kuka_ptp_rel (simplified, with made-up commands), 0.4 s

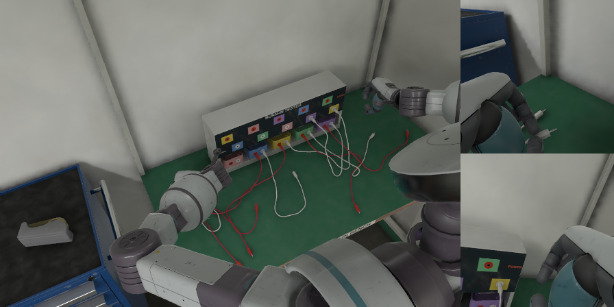R joints 70 79 -79 116 16 -50 101, 685 -456 243, 43 10 -90, 82 -47 34, 7, tips 24 39 133, 26 78 135, 9 55 93. L joints 75 36 -94 83 21 -72 141, 826 215 32, 42 -18 -89, -46 -89 -4, 0, tips 25 -45 132, 27 -68 135, 9 -56 78. Torso joints 554. Base. Camera -124 405 1190, 64 -25 -73, -43 -90 -8

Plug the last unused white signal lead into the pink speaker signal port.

R: PTP_REL {A1 -0.08, A2 -0.11, A3 -0.06, A4 -0.28, A5 0.04, A6 0.19, A7 -0.03}
R: GRIP(7.3)
L: PTP_REL {A1 -0.55, A2 3.54, A3 0.92, A4 11.80, A5 2.53, A6 -8.86, A7 4.26}
L: GRIP(0.5)
